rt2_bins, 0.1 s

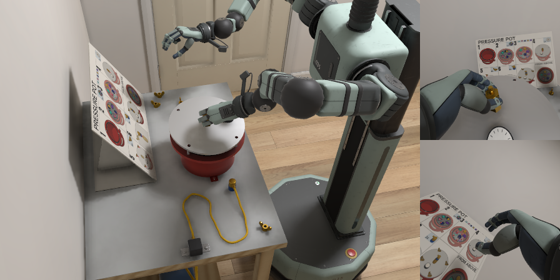R 552 -251 257, 77 29 -57, 58 4 81, 35, tips 13 15 105, 20 63 105, 5 63 106, -8 34 55. L 485 -1 190, 30 -63 -72, -94 -34 -10, 17, tips 14 -23 104, 18 -52 105, 3 -54 105, -10 -50 102. Base. Camera 677 952 1101, -14 -67 -73, -98 21 0

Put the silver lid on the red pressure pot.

0 128 128 128 128 128 128 143 128 128 128 128 128 128 128 128 128 128 128 128 129 128 127 133 131 125 247 128 128 128 128 128 128 128 128 128 128 128 128 128 128 128
